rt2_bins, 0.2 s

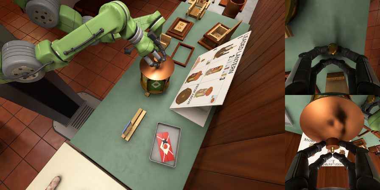R 571 339 235, 55 32 -77, -50 87 0, 32, tips 18 -24 147, 18 24 147, -18 8 146, -18 -8 146. L 468 493 17, 0 0 -100, -97 24 0, 20, tips 18 19 145, 18 -17 145, -18 -6 141, -18 5 141. Base. Camera 692 -45 703, -21 37 -91, 88 47 -1

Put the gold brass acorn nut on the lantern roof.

0 128 128 129 128 128 128 149 128 122 128 128 136 128 128 142 128 128 114 128 128 128 139 128 128 128 244 128 128 128 128 128 128 128 128 128 128 128 128 128 128 128
